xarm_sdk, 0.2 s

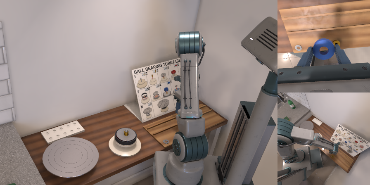R 21 -429 147, 0 -1 -100, -80 -59 1, 55. Base. Camera 326 865 1060, -4 -84 -54, -99 -2 10
arm.set_servo_cartesian([20.9, -429.3, 146.6, 179.3, -0.5, -53.5])
arm.set_gripper_position(424)
base.move(0.0, 0.0, 0.0)

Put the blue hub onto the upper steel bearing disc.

arm.set_servo_cartesian([72.1, -401.5, 146.5, 179.6, -0.4, -53.5])
arm.set_gripper_position(383)
base.move(-0.1, 0.0, 0.0)
